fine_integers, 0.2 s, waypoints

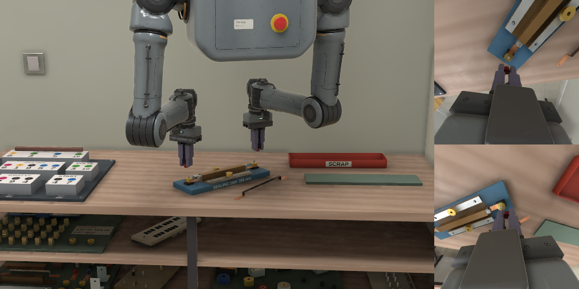R 426 -161 102, 0 0 -100, 21 -98 1, 13. L 306 121 101, 0 0 -100, -65 -76 0, 13. Base. Camera -1661 488 713, 94 -23 -27, -24 -97 -1
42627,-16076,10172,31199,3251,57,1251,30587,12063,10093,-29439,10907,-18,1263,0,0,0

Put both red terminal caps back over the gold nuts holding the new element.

42188,-14822,9494,31230,3257,26,0,31078,11099,9492,-29472,10898,-29,0,-21,-3,0
